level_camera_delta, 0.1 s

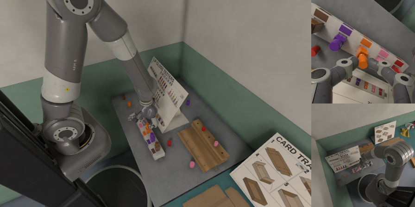R -70 718 545, -4 100 4, -82 -6 57, 14, tips 0 -20 175, 30 99 175, 0 17 177, -30 99 175. Base. Camera 831, -2 72 70, 100 3 0

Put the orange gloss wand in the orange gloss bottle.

R500508500500500500486t500509496i500500500m500488496r500500500 B500500500
